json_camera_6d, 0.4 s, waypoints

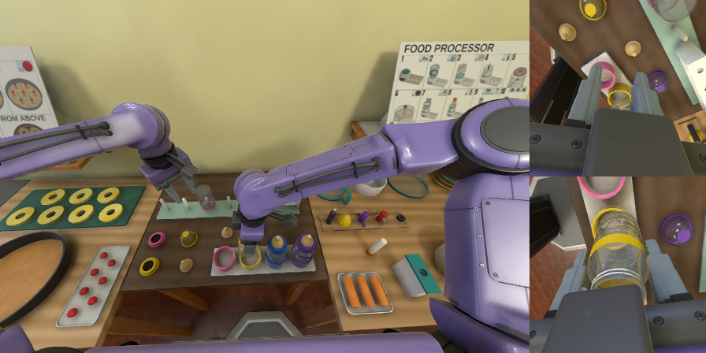R -44 171 492, -14 68 72, -5 -73 68, 58. L -223 45 486, 3 67 74, 67 -56 48, 34. Base. Camera 640, 0 -68 -74
{"right": {"position": [-0.044, 0.171, 0.492], "rotation": [-0.990, -0.058, -0.131, -0.046, -0.734, 0.678], "gripper": 0.058}, "left": {"position": [-0.223, 0.045, 0.486], "rotation": [-0.740, -0.480, 0.471, 0.672, -0.562, 0.482], "gripper": 0.034}, "base": [0.000, 0.000, 0.000]}

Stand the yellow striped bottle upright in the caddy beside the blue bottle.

{"right": {"position": [-0.047, 0.192, 0.501], "rotation": [-0.999, 0.037, -0.030, -0.047, -0.738, 0.674], "gripper": 0.053}, "left": {"position": [-0.224, 0.046, 0.486], "rotation": [-0.739, -0.497, 0.454, 0.673, -0.550, 0.495], "gripper": 0.034}, "base": [0.000, 0.000, 0.000]}
